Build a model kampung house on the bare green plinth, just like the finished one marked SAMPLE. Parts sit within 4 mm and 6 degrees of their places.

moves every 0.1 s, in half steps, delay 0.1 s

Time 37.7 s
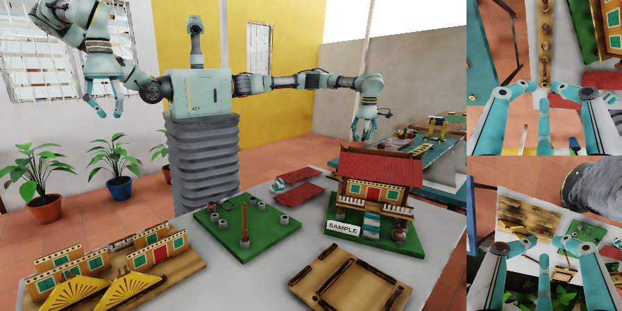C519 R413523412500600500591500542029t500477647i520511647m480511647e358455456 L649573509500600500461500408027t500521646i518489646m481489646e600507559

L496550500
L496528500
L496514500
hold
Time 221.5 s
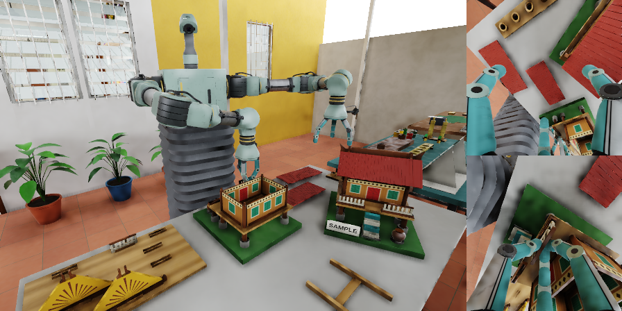C519 R511598459500600500560500420002t500487646i507504646m495504645e454523420 L605567490500600500560500420134t500575647i565462647m435463647e592512559

R496518500
R496516500
R498510502
Ri495493496m510489491
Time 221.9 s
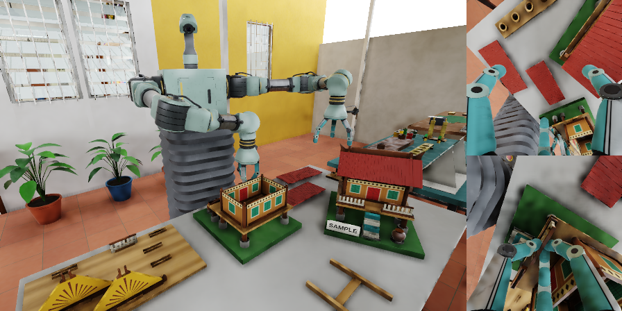C519 R511602458500600503559503419002t500487646i507503646m495504645e453526420 L605567490500600500560500420134t500575647i565462647m435463647e592512559

hold
hold
R496496500t500509496i496495497m508492494
Rt500503499i499498499m503497498
Rt500499500i501500500m499500500
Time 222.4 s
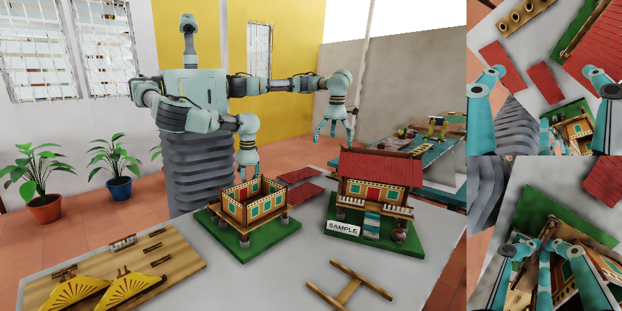C519 R511602458500600503559503419003t500486647i507504646m495504645e453526420 L605567490500600500560500420134t500575647i565462647m435463647e592512559

R498494502t500498500i502501500m498501500
R498480502t500497500i503502500m497501500
R496464500t500501500i499500500m500500499
R487454494t500497499i504502500m496502500
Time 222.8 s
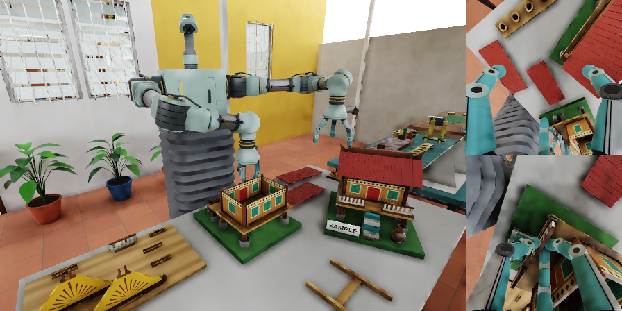C519 R511600458500600503559503419008t500483647i509505646m492505645e453526420 L605567490500600500560500420134t500575647i565462647m435463647e592512559

R475456487t500493499i510506500m490506501
R449474474t500494500m489506502e455488472
R424494461t500497500
R401508448m496502501
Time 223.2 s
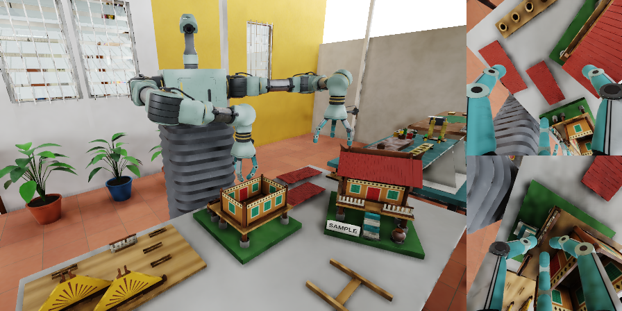C519 R505594455500600503559502419025t500478647i517510646m484510646e449521417 L605567490500600500560500420134t500575647i565462647m435463647e592512559

R390512441
R387514438
R384516440498498500500m499500500
R384516442e380504478
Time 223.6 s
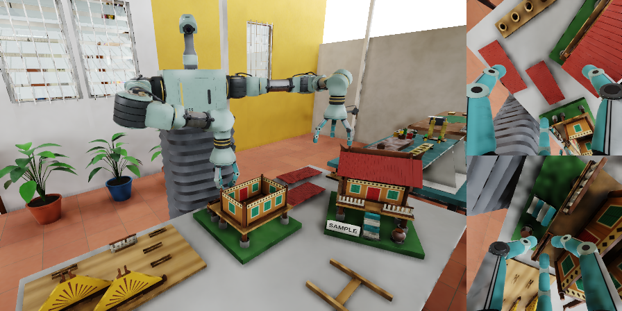C519 R486597444500600503559502419028t500478646i519511646m481511647e429521409 L605567490500600500560500420134t500575647i565462647m435463647e592512559

R384516440
R384516440
R385514438
R385514438
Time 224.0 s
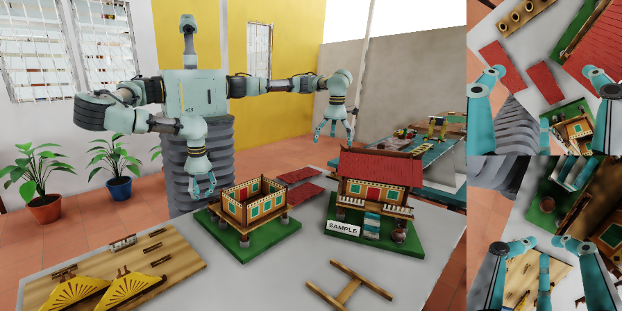C519 R465600432500600502560502420028t500478646i519511646m481511647e405520405 L605567490500600500560500420134t500575647i565462647m435463647e592512559

R387514438498498500500
R386516440
R384516440
R384516440
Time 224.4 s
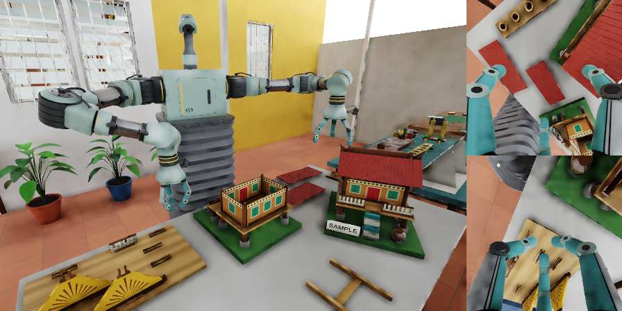C519 R444603421501600502560501420028t500478646i519511646m481511647e382518408 L605567490500600500560500420134t500575647i565462647m435463647e592512559

R384514440
R385514438
R388514440498500500500
R400518446
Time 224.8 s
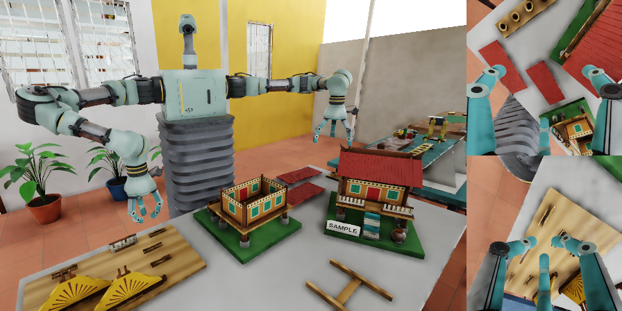C519 R423606409501600502560501420028t500478646i519511646m481511647e361517416 L605567490500600500560500420134t500575647i565462647m435463647e592512559

R417520456
R443524471498498502500
R468528484
R489522495
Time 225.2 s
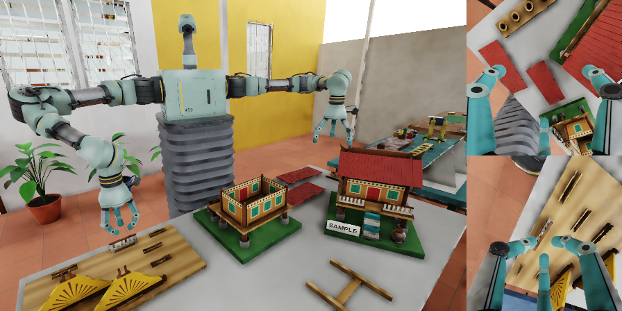C519 R408611402501600501561500421028t500478646i519511646m481511647e350517423 L605567490500600500560500420134t500575647i565462647m435463647e592512559

R498514500
R500504502
hold
hold
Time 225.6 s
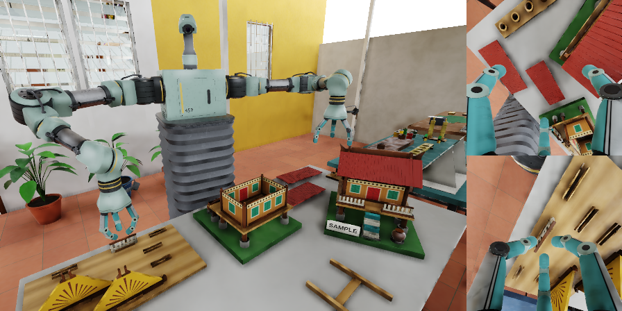C519 R408614401500600500561500421028t500478646i519511646m481511647e351519422 L605567490500600500560500420134t500575647i565462647m435463647e592512559

hold
hold
R502498502
hold
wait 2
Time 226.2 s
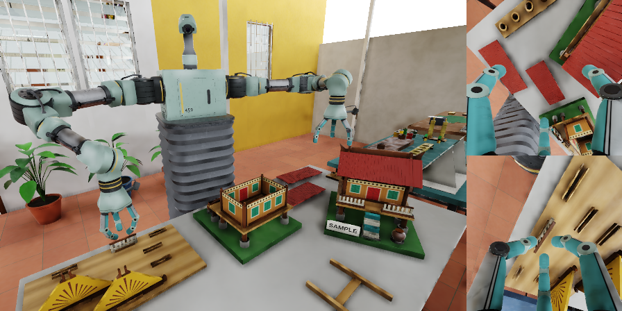C519 R408614401500600500561500421028t500478646i519511646m481511647e351519422 L605567490500600500560500420134t500575647i565462647m435463647e592512559

R502512500
R504528498t500504500i497498500m504498500
R504540498500498500500i496498500
R500538500t500505500m504498500
R498524502t500505500i496498500m504498500
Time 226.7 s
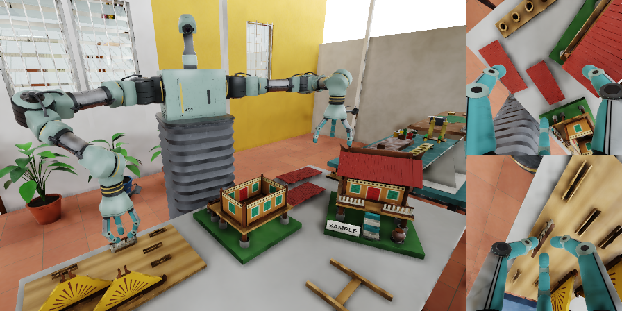C519 R409618401500600500561500421023t500481646i517510646m483510647e353521421 L605567490500600500560500420134t500575647i565462647m435463647e592512559

R498510502t500505500i496498500m504498500
Rt500505500i496498500m504497500
Rt500505500i496498500m505497500
Rt500503500i496498500m505497500
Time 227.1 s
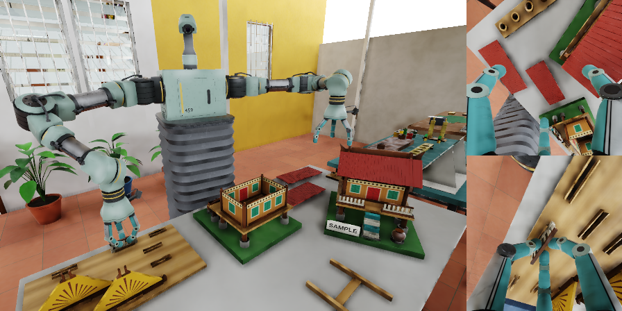C519 R409621401500600500562500421013t500486647i513508646m487507647e354523421 L605567490500600500560500420134t500575647i565462647m435463647e592512559

Rt500499500i496497500m500500499
Ri495497499m499500499
Ri495496499
Rt500503499i499498499m501499500
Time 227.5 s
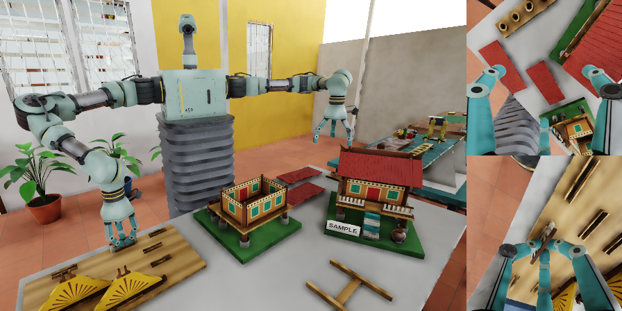C519 R409621401500600500562500421009t500486647i509506647m489507646e354523421 L605567490500600500560500420134t500575647i565462647m435463647e592512559

R500496502t500508497i496496497m507496497
R500482502t500511495i491494494m512493494
R500466502t500512494i488492492m512492493
R505444505i489491492m508493494
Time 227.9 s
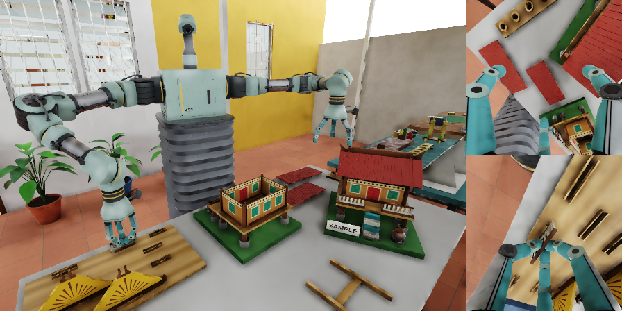C519 R409621401500600500562500421004t500488647i506505646m493506645e354522421 L605567490500600500560500420134t500575647i565462647m435463647e592512559

R517432510t500512494i490491493
R540432521m508493495
R562444534
R587458545
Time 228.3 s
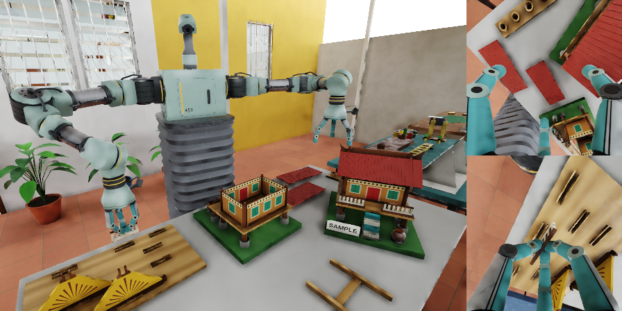C519 R412610402500600500562500421002t500488647i506505645m494505645e353518421 L605567490500600500560500420134t500575647i565462647m435463647e592512559

R601468550
R608472555502502500500i491490493m507492494
R608474557
R608474557
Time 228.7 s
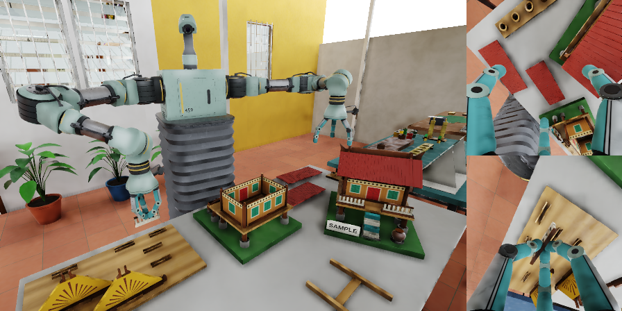C519 R430603411500600500561500421002t500488647i506505645m494505645e365516414 L605567490500600500560500420134t500575647i565462647m435463647e592512559

R606476557i489492492m510493493
R606476555
R606474555
R606474555
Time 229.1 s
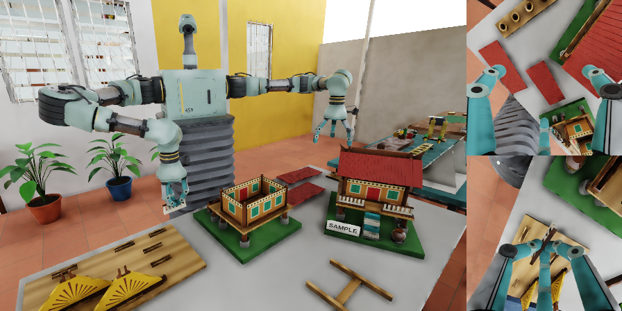C519 R450599421500600501561501421002t500488647i506505645m494505645e385517407 L605567490500600500560500420134t500575647i565462647m435463647e592512559

R606474555
R605476553
R599478550500502498500
R581484544
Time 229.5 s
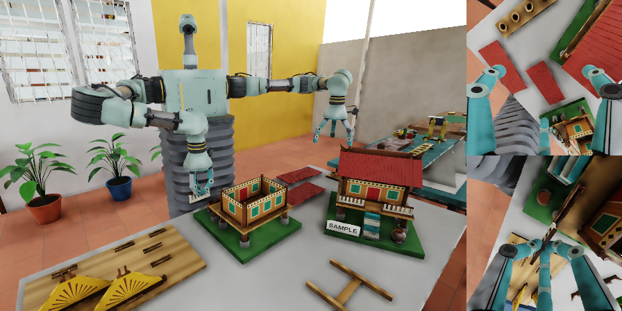C519 R470595431500600501561501421002t500488647i506505645m494505645e408516405 L605567490500600500560500420134t500575647i565462647m435463647e592512559

R562496534
R536510520
R517522510
R503520504
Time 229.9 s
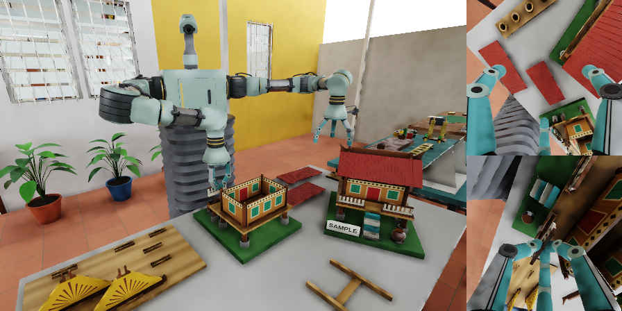C519 R484594438500600501560501420002t500488647i506505645m494505645e422517407 L605567490500600500560500420134t500575647i565462647m435463647e592512559

R500514502
hold
hold
hold
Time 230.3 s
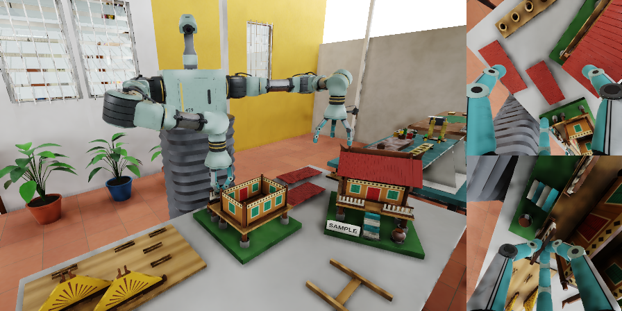C519 R484597438500600501560501420002t500488647i506505645m494505645e424519407 L605567490500600500560500420134t500575647i565462647m435463647e592512559

R496498502
hold
R494498501
R494498501
hold
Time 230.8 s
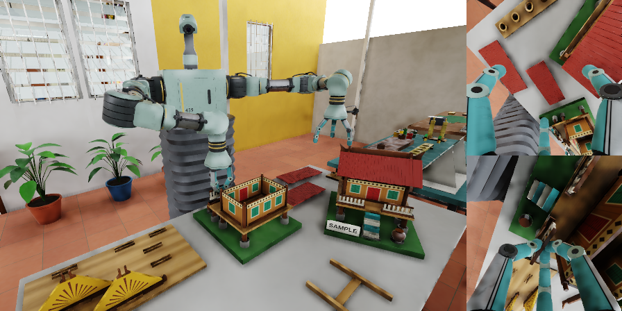C519 R484597438500600501560501420002t500488647i506505645m494505645e423519407 L605567490500600500560500420134t500575647i565462647m435463647e592512559

hold
hold
R498502502502500504500
R498506502505500509500
R500512502507500511500
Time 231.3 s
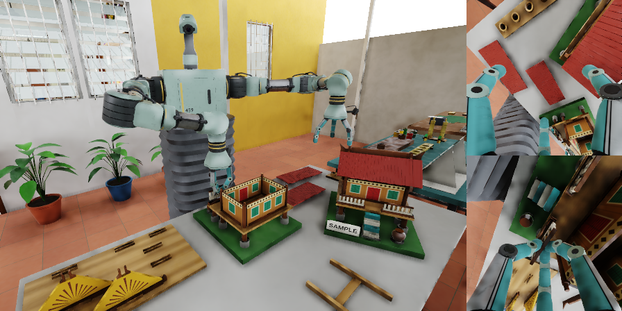C519 R484598438499600502560502420002t500488647i506505645m494505645e423519407 L605567490500600500560500420134t500575647i565462647m435463647e592512559

R500514500
R498516502
R496516502
R496512502500500500500
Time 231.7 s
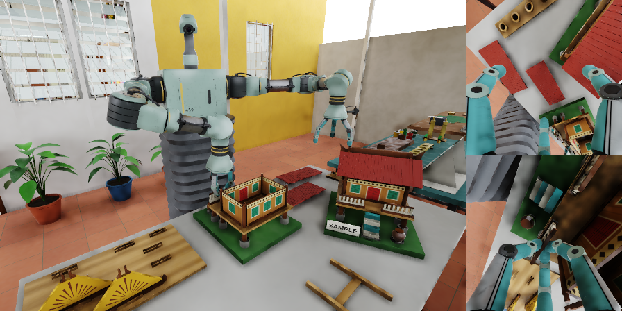C519 R484601438495600504560507420002t500488647i506505645m494505645e426521408 L605567490500600500560500420134t500575647i565462647m435463647e592512559

R498506500
hold
hold
R498498502
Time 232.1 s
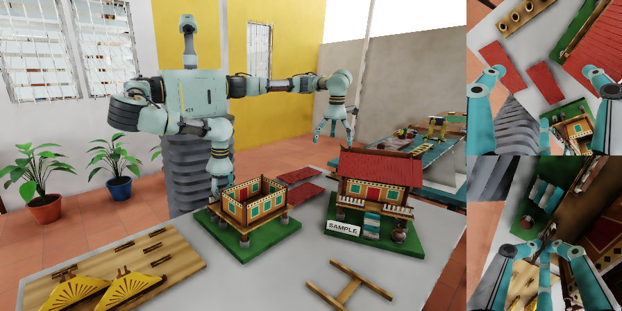C519 R484602438494600504560507420002t500488647i505505645m494505645e426522408 L605567490500600500560500420134t500575647i565462647m435463647e592512559

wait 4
R498498502
hold
hold
R498496502t500510495i491493494m508494495
Rt500503497i499498497m501498498
Rt500495499i508503500m492503501
R498494500t500493500i511505502m490505502
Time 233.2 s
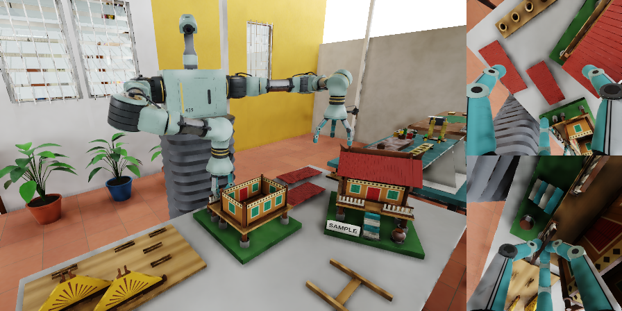C519 R484602438494600504560507420003t500487646i506505645m493505645e426522408 L605567490500600500560500420134t500575647i565462647m435463647e592512559

R500482500t500493501i512505503m489505503
R500462498t500496501i507503502m494503502
R497436496500504500500t500499500i502501500m498501500
R493418491500508500500t500497500i503502500m497502500
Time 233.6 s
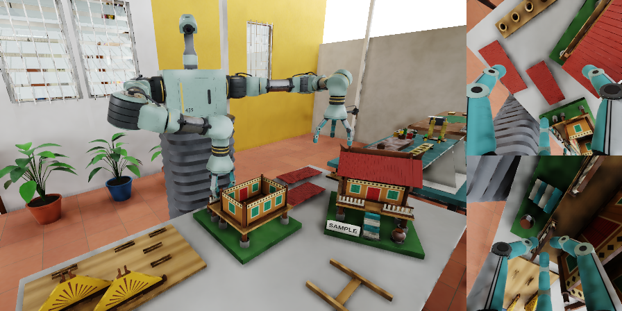C519 R485599438495600504560507420024t500480647i517510647m483510647e426520408 L605567490500600500560500420134t500575647i565462647m435463647e592512559

R486418480500520500500t500496500i503502500m497502500
R479430471498532500500t500497500
R472456464498540502500m498501500
R470478462498544502500
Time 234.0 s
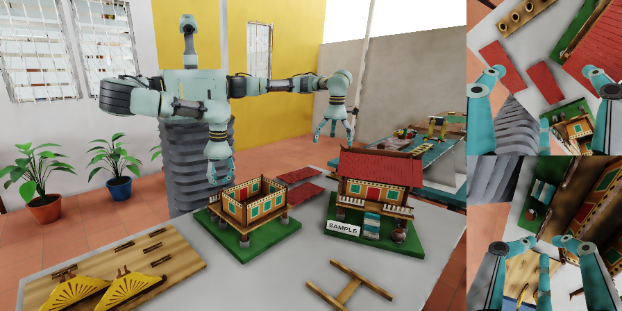C519 R483586435495600504551506414030t500476647i520512647m480512647e422511407 L605567490500600500560500420134t500575647i565462647m435463647e592512559

R470494460498544502500
R472500460498544502500
R472502460496544502500
R472502462496542502500e464518496
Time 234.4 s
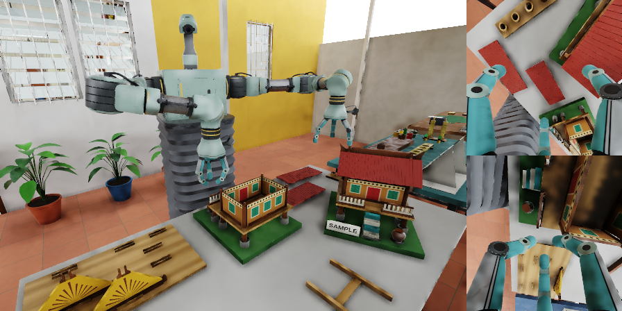C519 R478583427495600504525505403032t500476647i521512647m479512647e414510406 L605567490500600500560500420134t500575647i565462647m435463647e592512559

R470502462496542500500e464520496
R470504462498544500500e466516498
R470504460498544500500
R472502460498544502500
